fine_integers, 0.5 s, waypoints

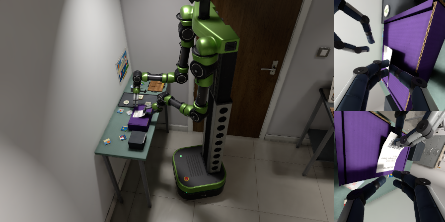R 513 -182 989, 21 64 -74, -3 76 65, 13, tips 0 -16 146, 12 15 146, -12 15 147. L 441 -114 960, 82 -28 -50, -47 16 -87, 0, tips 0 6 144, 12 -7 146, -12 -6 146. Base. Camera 438 1363 2364, -8 -72 -69, -99 16 -4
51281,-18203,98947,674,27520,10171,1338,0,-1573,14561,1151,1487,14641,-1152,1463,14658,44117,-11368,95964,-13427,18763,-10808,0,0,600,14396,1151,-672,14582,-1152,-617,14624,0,0,0

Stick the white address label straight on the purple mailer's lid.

52150,-13103,94931,771,27491,10157,1339,0,-1595,14618,1151,1453,14688,-1152,1459,14684,44114,-11305,95965,-13425,18764,-10809,56,0,-300,13996,1152,184,14209,-1152,383,14124,4,12,0
